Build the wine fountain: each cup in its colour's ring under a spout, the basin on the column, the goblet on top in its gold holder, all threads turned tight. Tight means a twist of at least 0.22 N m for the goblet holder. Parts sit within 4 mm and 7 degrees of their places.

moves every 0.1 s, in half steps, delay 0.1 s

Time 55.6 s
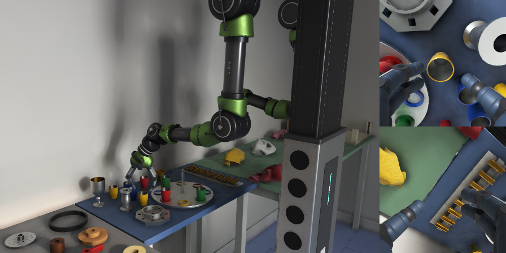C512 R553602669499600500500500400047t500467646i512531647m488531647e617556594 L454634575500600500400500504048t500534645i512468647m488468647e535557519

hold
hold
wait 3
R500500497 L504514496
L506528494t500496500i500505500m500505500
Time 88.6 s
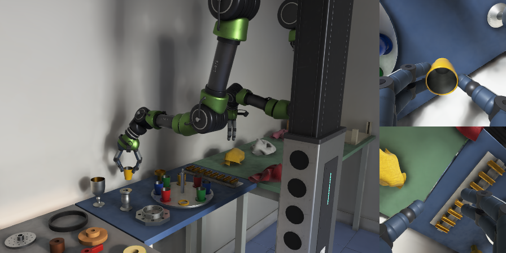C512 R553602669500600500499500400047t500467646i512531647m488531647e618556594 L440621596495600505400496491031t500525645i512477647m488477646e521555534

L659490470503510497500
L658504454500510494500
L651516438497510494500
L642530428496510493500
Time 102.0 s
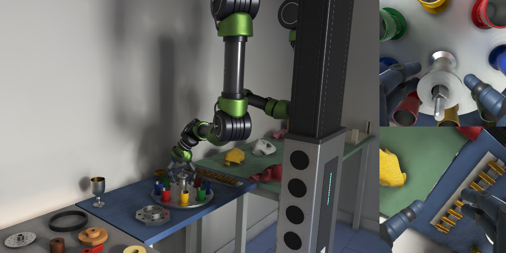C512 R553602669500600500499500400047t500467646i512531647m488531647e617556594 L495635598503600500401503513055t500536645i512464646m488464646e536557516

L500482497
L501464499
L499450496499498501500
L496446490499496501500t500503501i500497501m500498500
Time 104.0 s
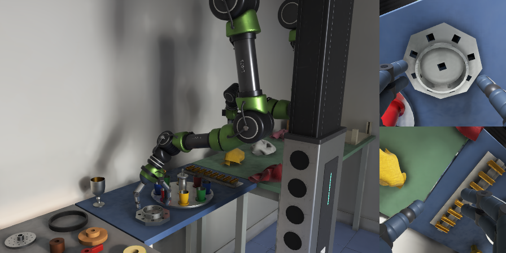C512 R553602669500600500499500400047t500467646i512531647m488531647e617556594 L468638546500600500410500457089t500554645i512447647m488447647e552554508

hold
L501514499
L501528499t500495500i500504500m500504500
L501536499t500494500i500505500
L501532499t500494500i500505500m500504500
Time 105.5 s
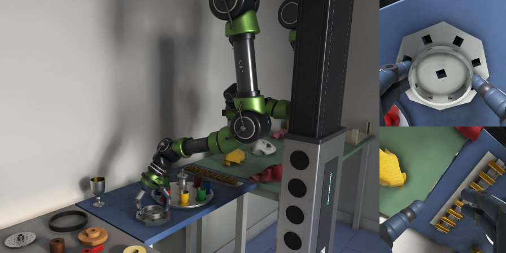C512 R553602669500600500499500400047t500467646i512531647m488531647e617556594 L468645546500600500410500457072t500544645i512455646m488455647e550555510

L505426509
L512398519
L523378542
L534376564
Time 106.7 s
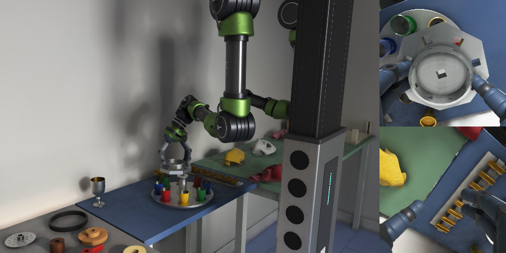C512 R553602669500600500499500400047t500467646i512531647m488531647e617556594 L489610587500600499410499457072t500543645i512455646m488455647e538556513

L535514563
L522518537
L511514517
hold
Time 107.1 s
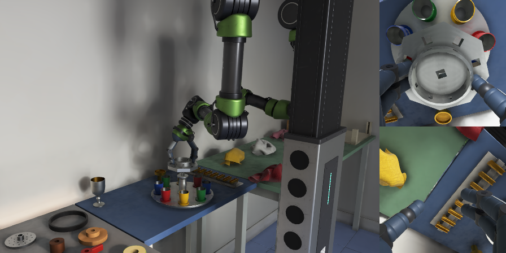C512 R553602669500600500499500400047t500467646i512531647m488531647e617556594 L495612597500600499410500457072t500543645i512455646m488455647e534557522

hold
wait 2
L499498499
L497498497501502499500
hold
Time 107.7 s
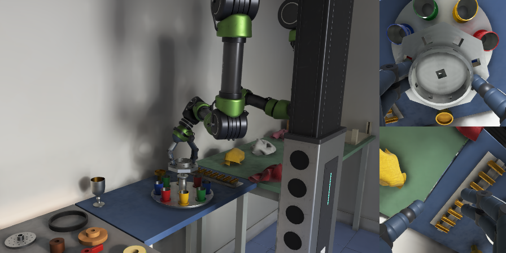C512 R553602669500600500499500400047t500467646i512531647m488531647e617556594 L495613598500600500410500457072t500543645i512455646m488455647e534557523

L500500497
L501504499
L501508499
L501510499
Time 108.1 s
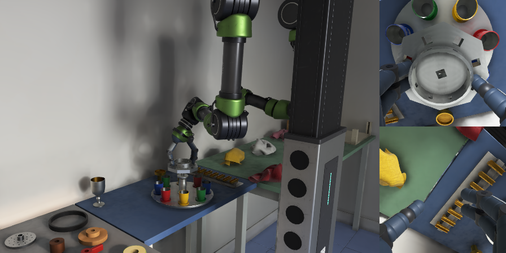C512 R553602669500600500499500400047t500467646i512531647m488531647e617556594 L494614598501600500409501458072t500543645i512455646m488455647e534557522

L501510499
L501512499
L501512499
L501512499
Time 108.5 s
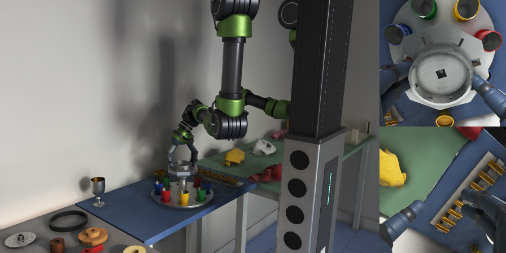C512 R553602669500600500499500400047t500467646i512531647m488531647e617556594 L494616598501600500409501458072t500543645i512455646m488455647e534557522

L501510499
L500510497
L500512497
L500512497
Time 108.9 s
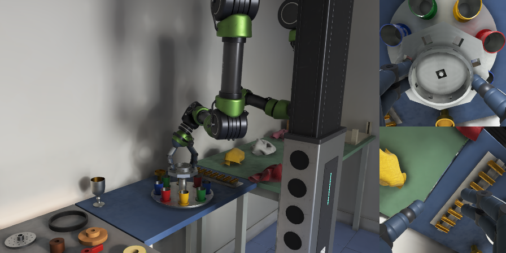C512 R553602669500600500499500400047t500467646i512531647m488531647e617556594 L494619598501600500409501458072t500543645i512455646m488455647e534557523

L501512499
L501510499
L501510499
L501506499
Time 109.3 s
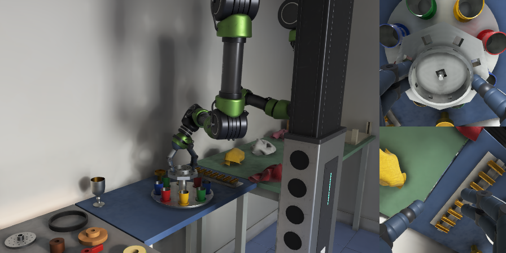C512 R553602669500600500499500400047t500467646i512531647m488531647e617556594 L494621598501600500409501458072t500543645i512455646m488455647e534557523

L501502499
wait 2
Lt500483498i500515499m500514499
Lt500495500i500504500m500504500
Lt500501500i500499500m500499500
Lt500502500i500498500m500498500
Lt500503500i500497500m500497500
Lt500505500i500496500m500496500
Lt500508500i500494500m500494500
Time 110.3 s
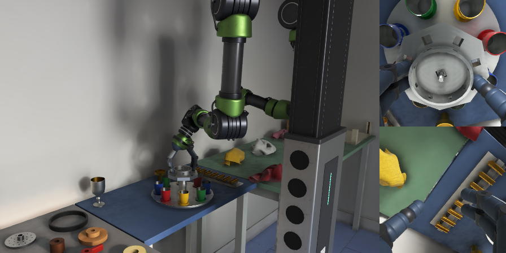C512 R553602669500600500499500400047t500467646i512531647m488531647e617556594 L494622598501600500409501458076t500546645i512452646m488453647e534557523

Lt500506500i500497500m500497500
hold
L501490499
L501476499
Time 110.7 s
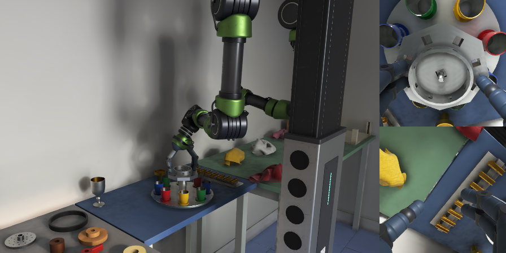C512 R553602669500600500499500400047t500467646i512531647m488531647e617556594 L494622598501600500409501458088t500553645i512448647m488448647e534557523

L493472510500504500500
L478480532503514500500
L459492564506524500500
L441502592508534500500
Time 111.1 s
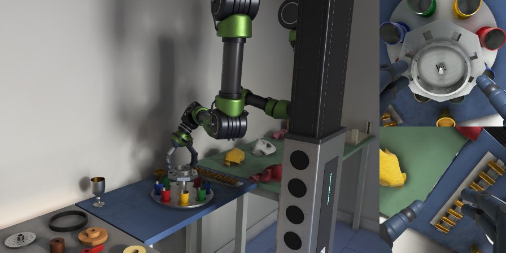C512 R553602669500600500499500400047t500467646i512531647m488531647e617556594 L493618600501600501408501460088t500553645i512448647m488448647e533557524

L428508613510542502500
L421512623513546502500
L421520623514546503500t500494501i500509500m500508500
L427528617513542505500i500511500m500511500
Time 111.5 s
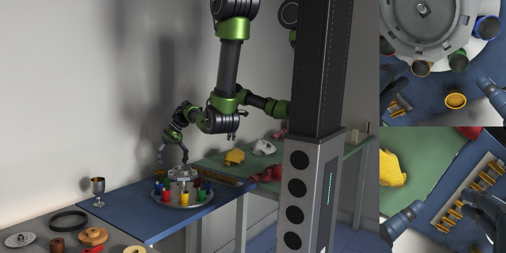C512 R553602669500600500499500400047t500467646i512531647m488531647e617556594 L483619615502600505402503479088t500553645i512448647m488448647e528555538

L437538602513536505500t500494500i500505500
L450546581510530504500t500495500i500505500m500505500
L463550557508522503500t500495500
L478550535506514503500t500499500i500501500
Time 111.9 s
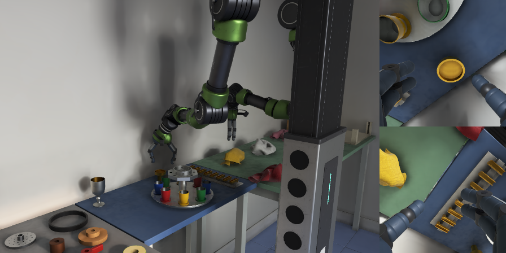C512 R553602669500600500499500400047t500467646i512531647m488531647e618556594 L470626637502599511400501505072t500547645i512456647m488458647e520550553

L488544517504508502500t500494500i500505500m500506500
L496534507503506500500t500498500i500501500m500501500
L499522501t500494500i500505500m500504500
L501510499501502501500t500501500i500499500m500498500
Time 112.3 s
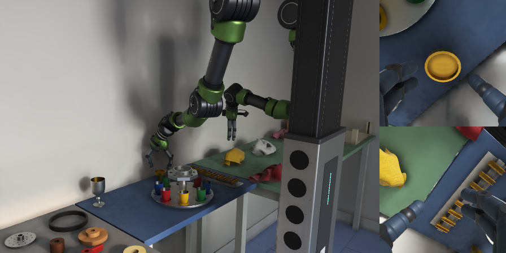C512 R553602669500600500499500400047t500467646i512531647m488531647e618556594 L466634642502599513401501512064t500542646i512460647m488461647e516546560

Lt500501500
hold
hold
hold
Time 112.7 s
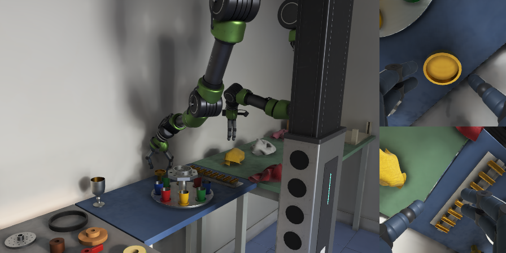C512 R553602669500600500499500400047t500467646i512531647m488531647e618556594 L466635642502599514401500513065t500542646i512460647m488460647e516546560

L500514497
L500526497t500496500i500504500m500504500
L500534497t500495500i500505500m500505500
L499528499t500495500i500505500
L500520497t500495500i500505500m500505500
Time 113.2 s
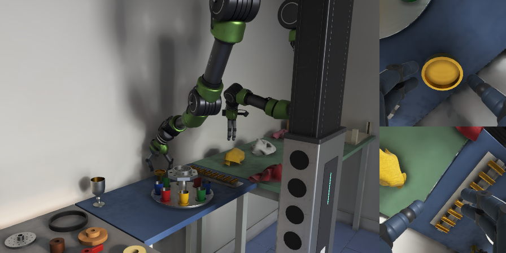C512 R553602669500600500499500400047t500467646i512531647m488531647e618556594 L466639642502599514401500513060t500539646i512462647m488462647e515544562

Lt500495500i500505500m500505500
Lt500495500i500505500m500505500
Lt500495500i500499500m500506500
Lt500495499i500503499m500503499
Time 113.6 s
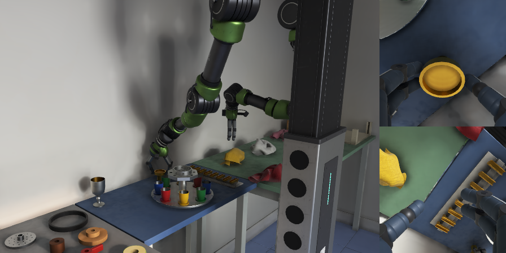C512 R553602669500600500499500400047t500467646i512531647m488531647e618556594 L466642642502599514401500513051t500535646i512467647m488467647e514543564

Lt500486497i500510498m500510498
Lt500478493i500518496m500517496
L501498499t500476492i500519496m500519495
Lt500476492i500520495m500521494
L501492499t500477493i500521495
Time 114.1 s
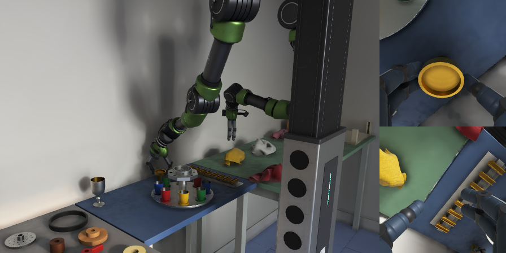C512 R553602669500600500499500400047t500467646i512531647m488531647e618556594 L466642642502599514401500513047t500531645i512467646m488467647e514543564

L501482499
L502466496m500521495
L503446494
L506430489
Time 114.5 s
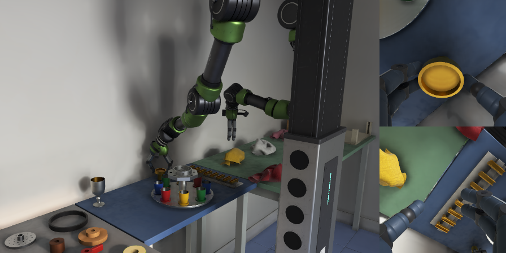C512 R553602669500600500499500400047t500467646i512531647m488531647e618556594 L466640642502599514401500513047t500531645i512467646m488467647e515544562

L510418482
L519416471
L526416461
L534424446
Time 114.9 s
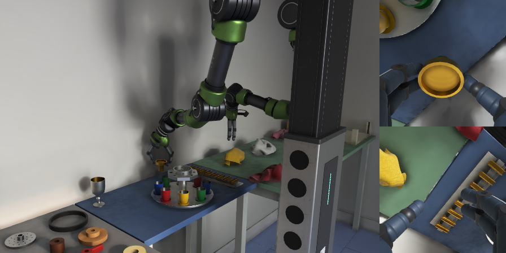C512 R553602669500600500499500400047t500467646i512531647m488531647e618556594 L468626640501599514401500513047t500531645i512467646m488467647e519549554

L543430432
L553440416
L563448401
L570460388
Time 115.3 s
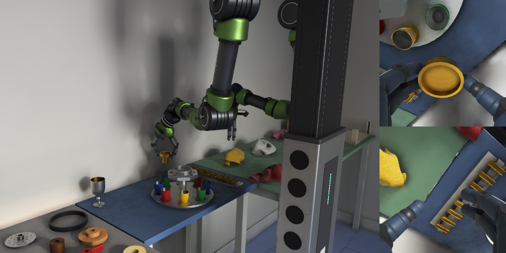C512 R553602669500600500499500400047t500467646i512531647m488531647e618556594 L474615631502599514401500513047t500531645i512467646m488467647e526554540

L576472380
L573484386
L564492400
L550502422
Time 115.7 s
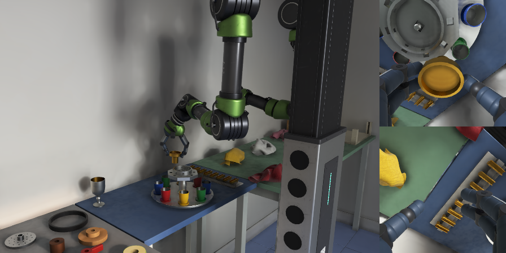C512 R553602669500600500499500400047t500467646i512531647m488531647e617556594 L487609610501599514401500513047t500531645i512467646m488467647e535557519

L534508446
L519512468
hold
hold
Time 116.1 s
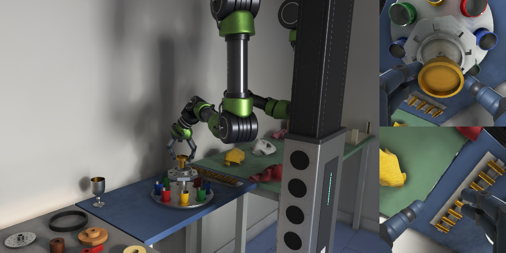C512 R553602669500600500499500400047t500467646i512531647m488531647e617556594 L494610599502599514401500513047t500531645i512467646m488467647e539556507

hold
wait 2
L501498499499500499500
L501498499499500496500
L500502500
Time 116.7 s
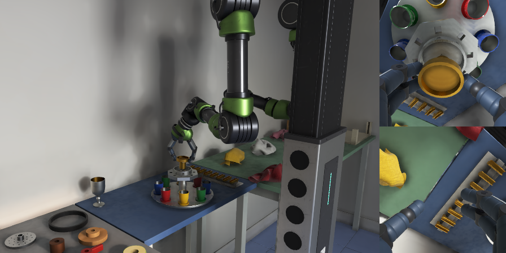C512 R553602669500600500499500400047t500467646i512531647m488531647e617556594 L495610598502599514401500513047t500531645i512467646m488467647e539556507

L499506499500500497500
L501510499
L501512499
L503512497
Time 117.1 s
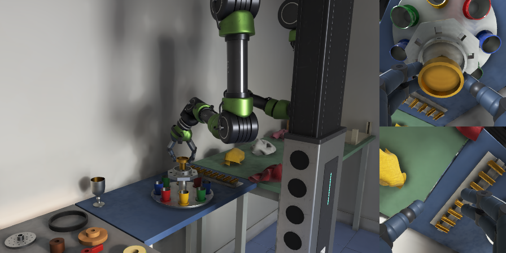C512 R553602669500600500499500400047t500467646i512531647m488531647e617556594 L494611598504599513401502513047t500531645i512467646m488467647e539556507

L501512499
L501512499
hold
hold
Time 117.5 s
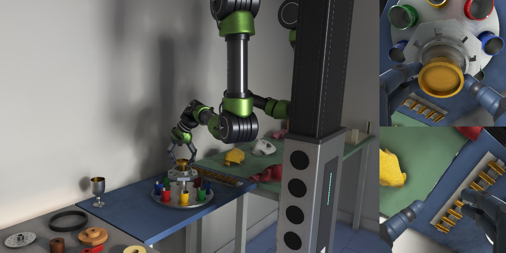C512 R553602669500600500499500400047t500467646i512531647m488531647e617556594 L494614598504599513401502513047t500531645i512467646m488467647e539556507

hold
Lt500486497i500513498m500513497
L501498499t500498500i500502500m500502500
Lt500501500i500499500m500499500
Lt500502500i500498500m500497500
Lt500503500i500497500m500497500
Lt500506500i500494500m500494500
Lt500510500i500491500m500492500
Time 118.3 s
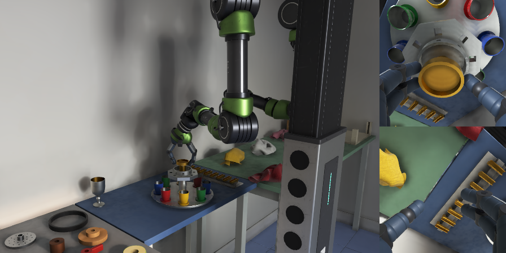C512 R553602669500600500499500400047t500467646i512531647m488531647e617556594 L494614598504599513401502513054t500535645i512464647m488464647e539556507

Lt500508500i500494500
hold
L501498499491500503500
L503496500479500507500
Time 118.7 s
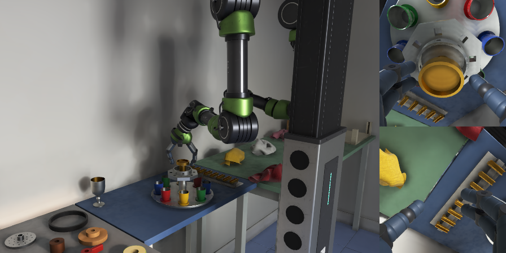C512 R553602669500600500499500400047t500467646i512531647m488531647e617556594 L494614598504599513401502513069t500544645i512457647m488457647e539556507

L519494515474500508500
L544496538480500505500
L568498545
L583498534
